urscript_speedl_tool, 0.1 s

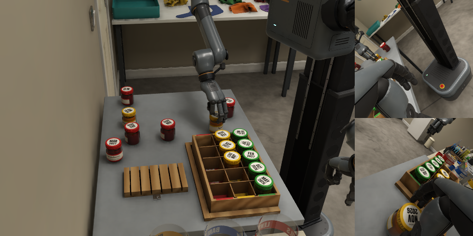R 154 717 1167, 1 100 0, 38 0 -93, 60, tips 17 9 124, 27 86 125, 6 85 125, -13 40 66. L 442 665 698, 0 100 0, 13 0 -99, 60, tips 16 -8 124, 27 -85 125, 6 -85 125, -13 -40 67. Camera 793, 0 53 85, 100 0 0

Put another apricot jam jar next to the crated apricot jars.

speedl(in_tool([0.003, 0.001, 0.010, 0.00, 0.00, 0.00]), a=5) # right
rq_move(152) # right
set_thumb([0.000, 0.025, 0.000]) # right
set_index([-0.001, -0.029, 0.000]) # right
set_middle([0.000, -0.035, 0.000]) # right
set_ring([0.000, 0.000, 0.000]) # right
speedl(in_tool([0.000, 0.000, 0.000, 0.00, 0.00, 0.00]), a=5) # left
rq_move(95) # left
set_thumb([0.000, 0.000, 0.000]) # left
set_index([0.000, 0.000, 0.000]) # left
set_middle([0.000, 0.000, 0.000]) # left
set_ring([0.000, 0.000, 0.000]) # left
